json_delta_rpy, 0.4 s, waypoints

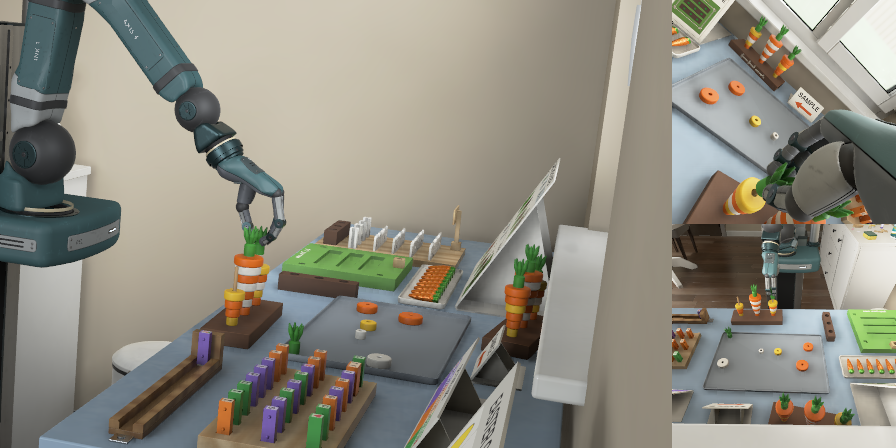R 484 -33 142, 6 -1 -100, 99 -11 6, 8, tips 16 34 123, 24 57 125, 6 58 124. Base. Camera 1016 -1806 515, -22 96 -18, 97 24 10

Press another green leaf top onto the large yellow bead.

{"arm": {"position": {"x": 1.0, "y": -0.9, "z": -7.7}, "rotation": {"roll": -0.1, "pitch": 0.0, "yaw": -0.3}, "grip": 0.00, "thumb": {"thumb_x": 0.6, "thumb_y": 12.1, "thumb_z": -4.4}, "index": {"index_x": -1.3, "index_y": -6.0, "index_z": -2.4}, "middle": {"middle_x": -0.5, "middle_y": -5.9, "middle_z": -2.6}}}
